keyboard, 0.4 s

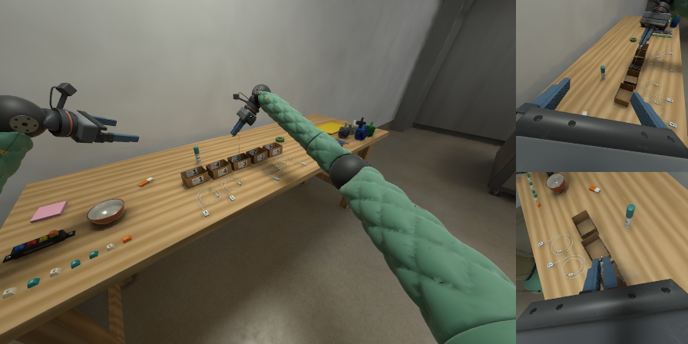R -112 282 779, -62 75 -24, -36 1 93, 7. L -441 191 545, 37 42 83, 82 27 -50, 110. Camera 469, 0 54 84, 100 0 0

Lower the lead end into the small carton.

R> a1 f51 s3 i2 q6 l4 x7
